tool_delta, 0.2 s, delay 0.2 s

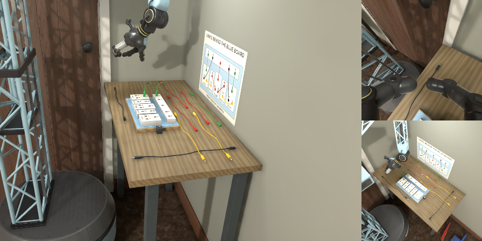R -258 398 1466, -60 73 33, 61 15 78, 14, tips 0 -20 158, 30 125 156, 0 17 160, -30 122 160. Camera 616, 4 44 90, 100 -8 0

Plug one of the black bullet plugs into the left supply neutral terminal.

R526524549465506517499t500500500i500499500m500499500r500504496
